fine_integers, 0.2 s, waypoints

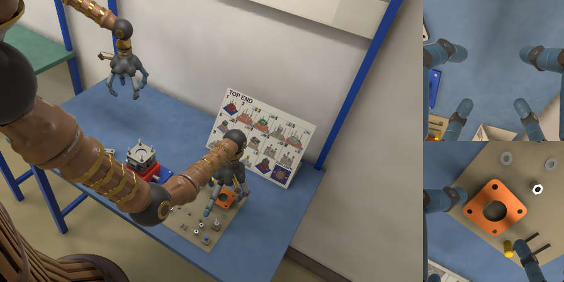R 688 -204 54, 0 0 -100, -34 94 0, 103, tips 0 -61 179, 143 0 160, 0 61 179, -146 0 157. L 600 397 214, 0 0 -100, 6 100 0, 103, tips 0 61 179, 61 0 179, 0 -61 179, -61 0 179. Base. Camera 73 -745 1108, 49 52 -69, 78 -62 9
68797,-20394,5397,-5421,30930,69,10283,0,-6116,17921,14331,-3,16001,-8,6126,17900,-14611,-9,15723,59958,39735,21445,925,31393,-3,10262,0,6116,17858,6114,47,17879,-49,-6106,17863,-6104,46,17877,0,0,0

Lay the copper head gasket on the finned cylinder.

68745,-20311,5040,-5417,30919,61,10284,0,-6124,17918,14698,-3,15642,-8,6136,17894,-14663,-10,15768,59974,39731,21438,924,31393,-7,10286,0,6068,17858,6140,47,17879,-49,-6123,17860,-6121,45,17874,1,3,2
